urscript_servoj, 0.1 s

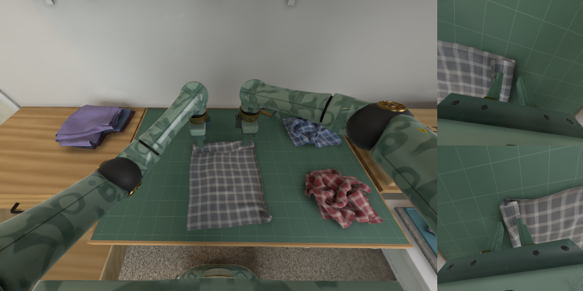R joints 86 16 -94 65 110 -93 -14, 579 -100 835, 0 1 -100, -100 -5 0, 30. L joints 59 0 -39 66 79 -133 -2, 569 70 834, 0 0 -100, 100 4 0, 30. Torso joints 296. Base. Head 0 52. Camera 160 0 1324, 62 0 -78, 0 -100 0
servoj([1.5074, 0.2800, -1.6349, 1.1398, 1.9156, -1.6273, -0.2510]) # right
rq_move(186) # right
servoj([1.0223, 0.0071, -0.6753, 1.1444, 1.3801, -2.3299, -0.0374]) # left
rq_move(185) # left
set_torso([0.296])
set_base([0.000, 0.000, 0.0000])
set_head([0.0017, 0.9006])

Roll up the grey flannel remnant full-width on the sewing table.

servoj([1.4760, 0.2645, -1.6353, 1.1056, 1.8837, -1.5995, -0.2768]) # right
servoj([1.0061, 0.0101, -0.6904, 1.1239, 1.3251, -2.2544, -0.0904]) # left
set_base([0.000, 0.000, -0.0002])
set_head([0.0017, 0.9019])
